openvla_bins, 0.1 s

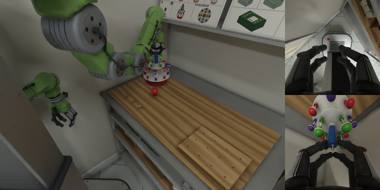R 90 -285 1024, 12 47 88, -99 -5 16, 22, tips 19 -19 147, 18 19 146, -18 8 143, -18 -6 143. L -394 143 837, 5 80 60, 100 -1 -7, 29, tips 18 23 147, 18 -22 146, -18 -22 146, -18 23 146. Base. Camera 619, -6 -80 -60

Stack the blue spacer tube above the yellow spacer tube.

126 128 121 128 128 128 49 128 126 128 128 130 128 128 128 128 128 128 128 128 128 128 128 128 128 59 128 128 128 128 128 128 128 128 128 128 128 128 128 128 128
